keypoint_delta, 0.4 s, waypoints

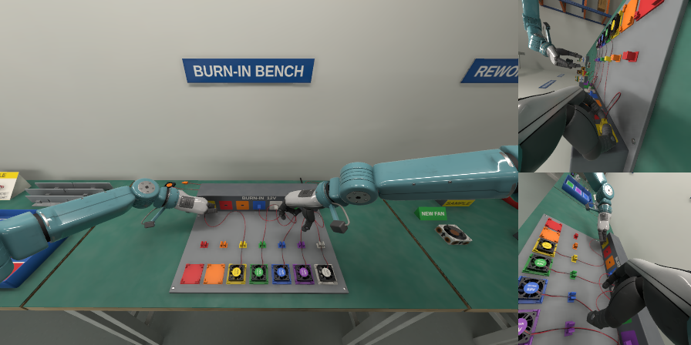R 102 423 321, -3 100 2, -82 -3 58, 34, tips 15 13 124, 15 80 125, 6 44 74. L -183 494 429, 23 80 55, -97 13 23, 2, tips 17 -34 106, 19 -56 107, 7 -45 63. Base. Head 0 37. Camera 520, 0 60 80, 100 0 0

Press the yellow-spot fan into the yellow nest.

R500500500496500503504500497t500501500i500500500m500500499 L498500502504500500496501502t500493497i502510493m500500500 B500500500
